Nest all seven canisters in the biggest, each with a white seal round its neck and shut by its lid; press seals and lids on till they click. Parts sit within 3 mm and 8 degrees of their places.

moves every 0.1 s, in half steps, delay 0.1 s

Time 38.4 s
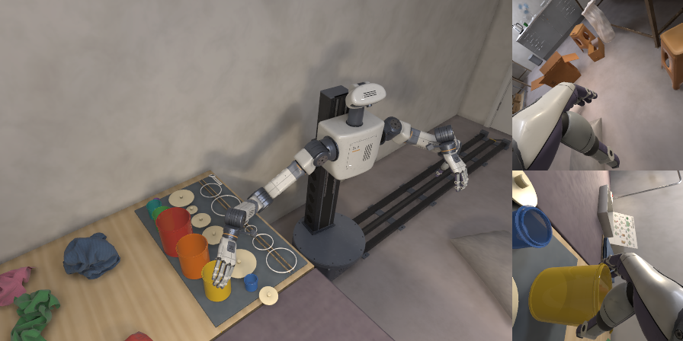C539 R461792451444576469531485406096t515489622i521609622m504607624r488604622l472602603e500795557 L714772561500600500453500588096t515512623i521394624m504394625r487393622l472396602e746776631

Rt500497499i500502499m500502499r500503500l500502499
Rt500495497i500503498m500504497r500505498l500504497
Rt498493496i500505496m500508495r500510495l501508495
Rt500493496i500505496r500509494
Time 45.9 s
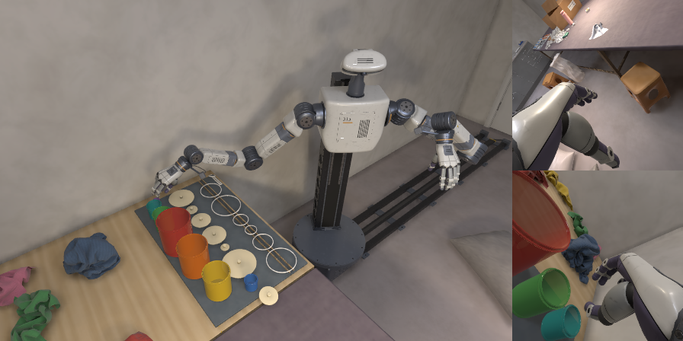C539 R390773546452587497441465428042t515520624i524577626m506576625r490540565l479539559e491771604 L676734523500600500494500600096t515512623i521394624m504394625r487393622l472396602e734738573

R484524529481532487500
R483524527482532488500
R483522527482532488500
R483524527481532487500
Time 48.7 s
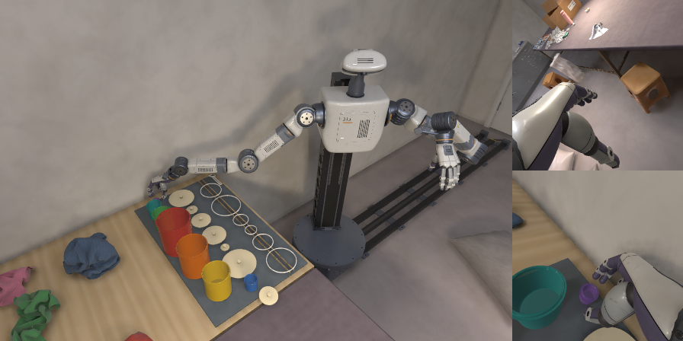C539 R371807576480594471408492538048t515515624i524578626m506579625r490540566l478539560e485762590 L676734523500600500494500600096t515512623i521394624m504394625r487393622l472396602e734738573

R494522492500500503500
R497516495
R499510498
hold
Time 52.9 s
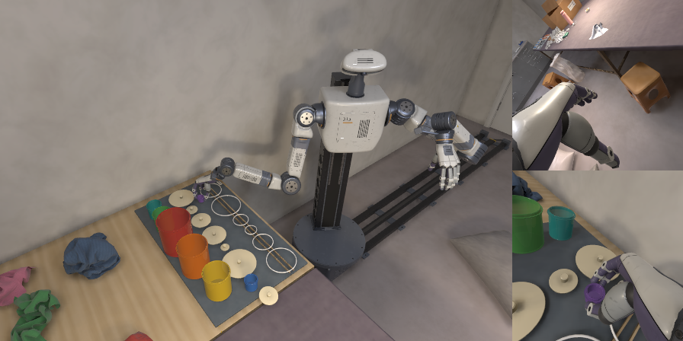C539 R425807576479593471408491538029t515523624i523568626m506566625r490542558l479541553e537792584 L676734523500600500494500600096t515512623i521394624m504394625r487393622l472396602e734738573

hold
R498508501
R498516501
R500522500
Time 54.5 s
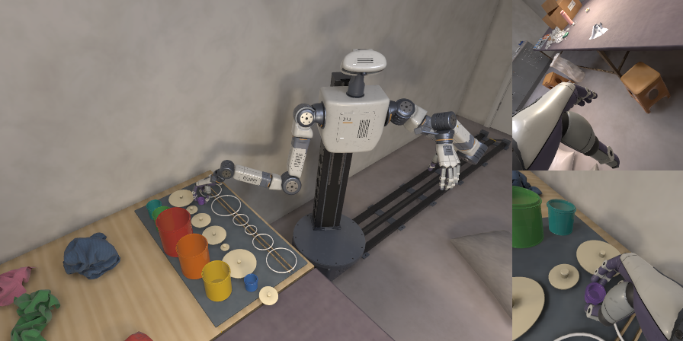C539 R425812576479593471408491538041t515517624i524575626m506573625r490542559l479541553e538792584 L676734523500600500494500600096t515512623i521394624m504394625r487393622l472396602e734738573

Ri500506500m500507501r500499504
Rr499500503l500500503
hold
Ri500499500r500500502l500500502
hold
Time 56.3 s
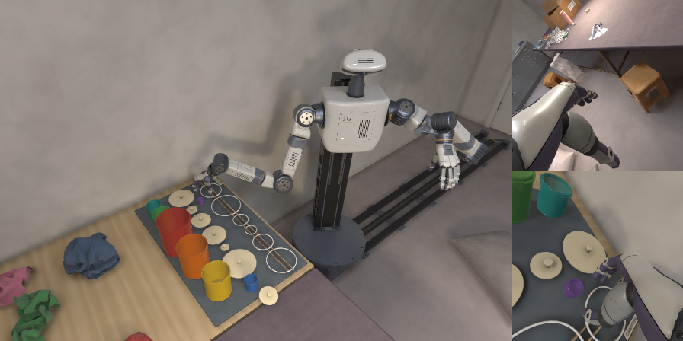C539 R429804583500600500407500537052t515513624i524580625m506580626r490540566l479539560e527789583 L676734523500600500494500600096t515512623i521394624m504394625r487393622l472396602e734738573

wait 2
Rt501499500i500501500m500500499
Rt500494501i498508501m499490495
Rt500485501i495517501m499473480
Rt500479500i494520499m500467462
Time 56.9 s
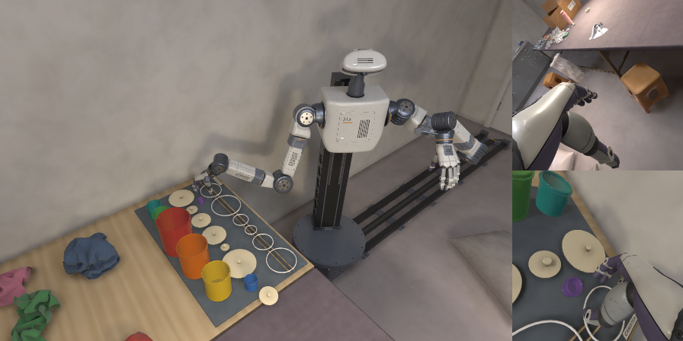C539 R429804583500600500407500537055t515509625i523586626m506572622r490540566l479539560e527789583 L676734523500600500494500600096t515512623i521394624m504394625r487393622l472396602e734738573

Rt501482498i494515497m500477461
Rt500489498
Ri498503499m501498490
Rm501500495
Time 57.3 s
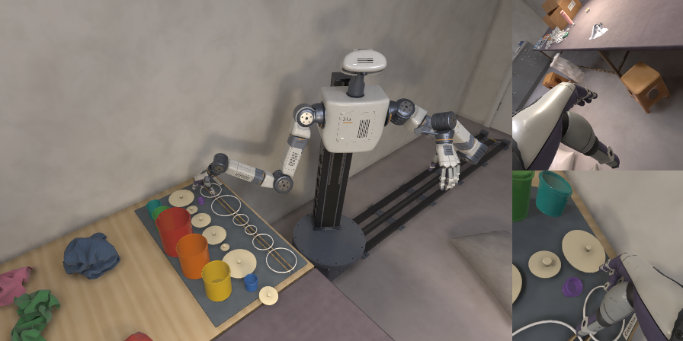C539 R429804583500600500407500537070t515489623i516604625m506543580r490540566l479539560e527789583 L676734523500600500494500600096t515512623i521394624m504394625r487393622l472396602e734738573

Rm500501496
R504496502t500511501i500489501
R507484507
R516484516500494500500t500512501i500486498
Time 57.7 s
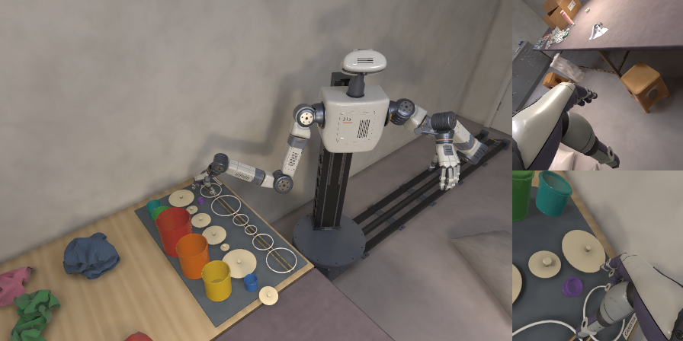C539 R429803583500600500407500537061t515494624i515598625m506544575r490540566l479539560e527789583 L676734523500600500494500600096t515512623i521394624m504394625r487393622l472396602e734738573

R526496526500482500500t500510496i499487488
R532510531500472500500t500512489i500486483
R531514532500466500500t501513483i501490486
R527514527500464500500t501510486i502490494
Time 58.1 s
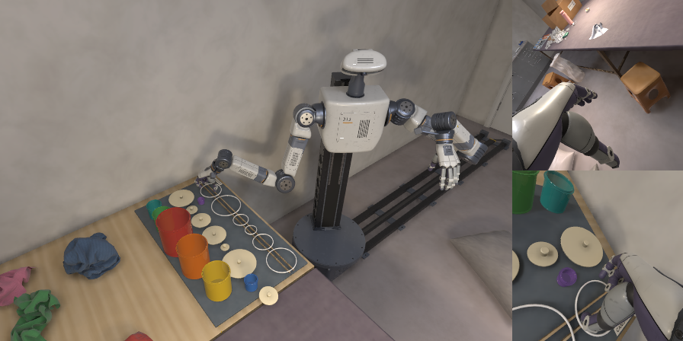C539 R434803588500600500403500524036t516510617i515579611m506544575r490540566l479539560e532793590 L676734523500600500494500600096t515512623i521394624m504394625r487393622l472396602e734738573

R525514524500464500500t501512492i501490499
R525514524499464498500t501510497i502488500
R523514525499464498500t501511500i501495500
R523516525500464500500i501495500
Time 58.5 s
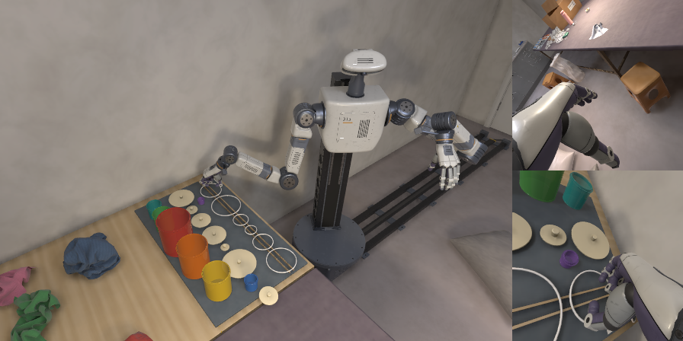C539 R439805593500600500400500502018t517523606i517568608m506544575r490540566l479539560e536795598 L676734523500600500494500600096t515512623i521394624m504394625r487393622l472396602e734738573

R525518524500464500500t500505500i500497500
R530522528500466500500t500498499i500497499
R531524532500472500500t501505496i502489495m500500497r500500498l500500498
R526528526500482500500t500502500i500499500m501500500r500499500l500500499
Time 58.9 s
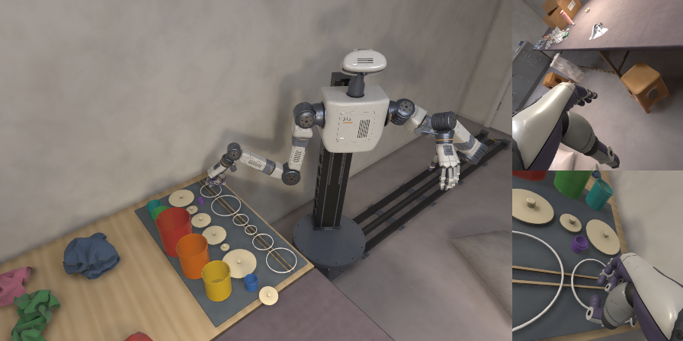C539 R445809599500600501403500474009t517529606i518562607m506544574r490540566l479539560e542796611 L676734523500600500494500600096t515512623i521394624m504394625r487393622l472396602e734738573

R515532514i500500501m500500501r500500501
R505528504i499505503r500500501l500500501
Ri499502501
hold
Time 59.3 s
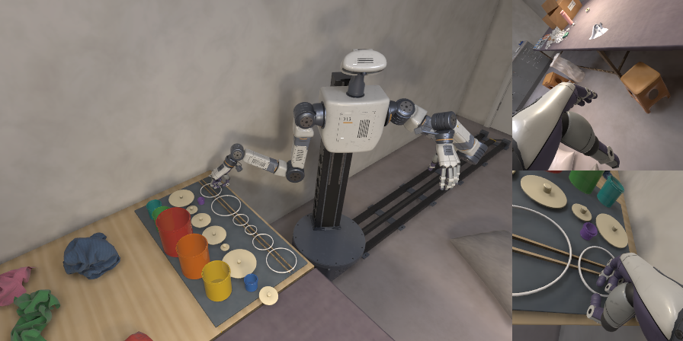C539 R448815601500600500405500469006t517532606i518561608m506544574r490540566l479539559e546797614 L676734523500600500494500600096t515512623i521394624m504394625r487393622l472396602e734738573

hold
R500504500t500505500i500495500
R500508500497500500500i501495500
R500508500i501495500
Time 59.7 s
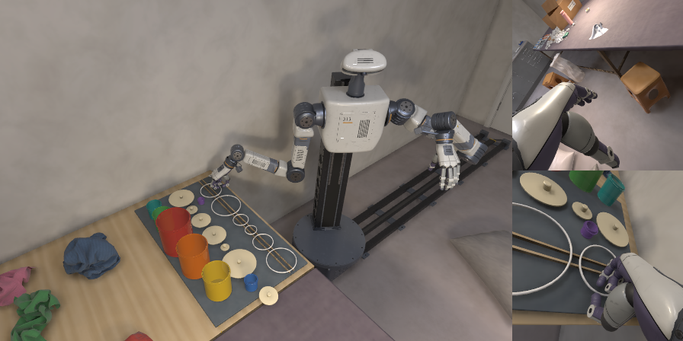C539 R448816601500600500405500469001t517535606i518558608m506544574r490540566l479539560e546797614 L676734523500600500494500600096t515512623i521394624m504394625r487393622l472396602e734738573

Rt500502500i501495500
Ri500495500
Rt500501500i500495499
Rt500502500
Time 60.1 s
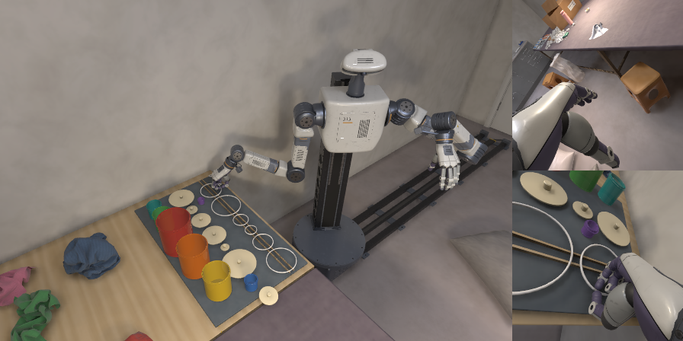C539 R448816601500600499405500469000t517537606i519553608m506544574r490540566l479539560e546797614 L676734523500600500494500600096t515512623i521394624m504394625r487393622l472396602e734738573

Rt500504500
Rt500504500i500499500
Rt500501499i500498499
Rt501503497i501495497m500500497r500500497l500501498
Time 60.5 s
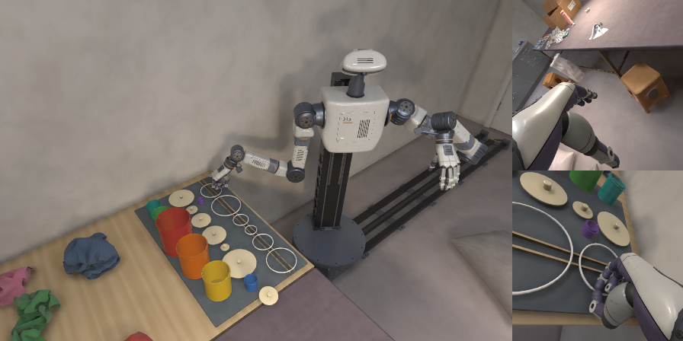C539 R448816601500600499405500469000t517539607i519553608m506544574r490540566l479539560e546797614 L676734523500600500494500600096t515512623i521394624m504394625r487393622l472396602e734738573

R500498500l501500497
R500486497t501505497i501495497m500500497r500500497l501501497
R501470494m500500497r500500497l501501498
R502452482m500500497r500500497l500500498
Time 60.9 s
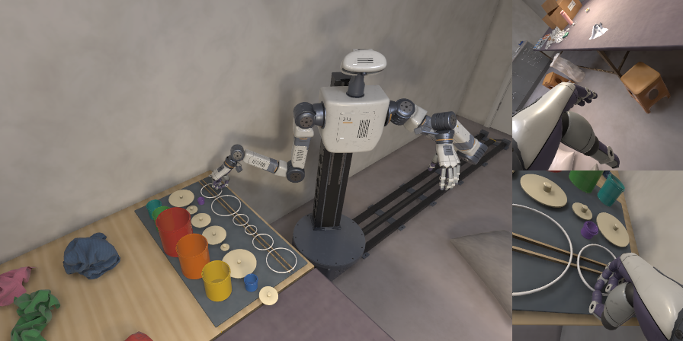C539 R448813601500600499405500469000t517538607i519552608m506544570r490540562l479540556e545797614 L676734523500600500494500600096t515512623i521394624m504394625r487393622l472396602e734738573

R502442469m500500497r500500497l500500498
R502450469
R501462474m500500497r500501497l500501498
R501480487
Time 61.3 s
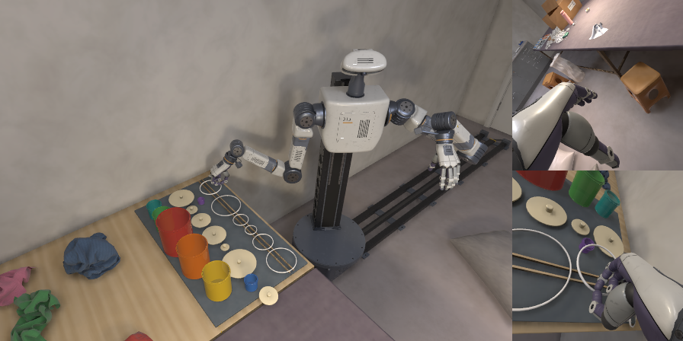C539 R448804595500600499405500469000t517538607i519552608m506544567r490540559l479540554e541796611 L676734523500600500494500600096t515512623i521394624m504394625r487393622l472396602e734738573

Rm500500497l500501498
R500500500m500501498r499501499
hold
hold
R502490486m500500499r500501499
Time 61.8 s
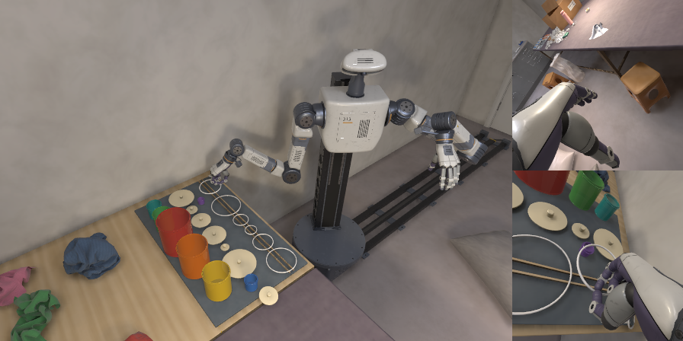C539 R448803595500600499405500469000t517538607i519552608m506545564r490541557l478541552e540796611 L676734523500600500494500600096t515512623i521394624m504394625r487393622l472396602e734738573

R505478469500498500500
R508466443500496500500
R512460420502494499500
R513458405502492499500
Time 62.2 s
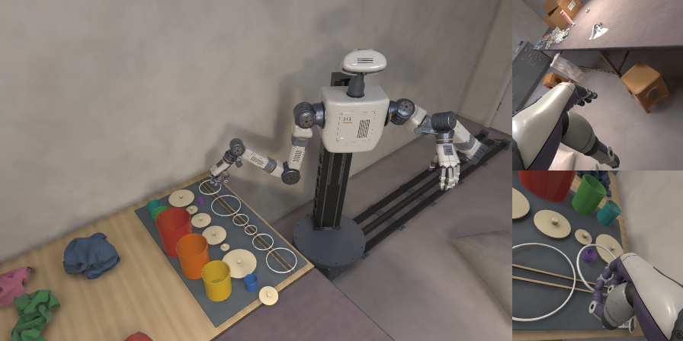C539 R449799589500600499405500468000t517538607i519552608m506545563r490542557l478541552e538796608 L676734523500600500494500600096t515512623i521394624m504394625r487393622l472396602e734738573

R514458399500490500500
R514460396500488500500e475488441
R516462395499488498500e474486440
R515464393499486498500e474482443
